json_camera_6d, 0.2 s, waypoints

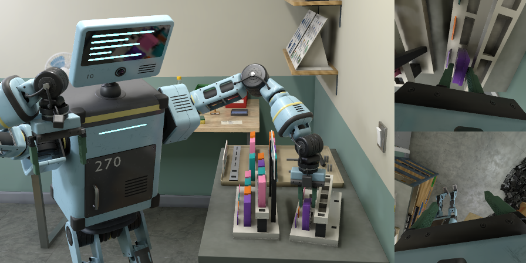R -347 83 1248, 2 96 28, -82 18 -54, 110. L 375 244 1684, 4 96 29, 95 5 -29, 31. Base. Camera 833, -3 -96 -28
{"right": {"position": [-0.347, 0.083, 1.248], "rotation": [0.565, 0.221, -0.795, -0.825, 0.177, -0.537], "gripper": 0.110}, "left": {"position": [0.375, 0.244, 1.684], "rotation": [0.297, -0.289, 0.910, 0.954, 0.054, -0.295], "gripper": 0.031}, "base": [0.000, 0.000, 0.000]}

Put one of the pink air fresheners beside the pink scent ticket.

{"right": {"position": [-0.347, 0.083, 1.248], "rotation": [0.564, 0.219, -0.796, -0.825, 0.184, -0.534], "gripper": 0.110}, "left": {"position": [0.377, 0.196, 1.692], "rotation": [0.297, -0.286, 0.911, 0.954, 0.053, -0.295], "gripper": 0.031}, "base": [0.000, 0.000, 0.000]}
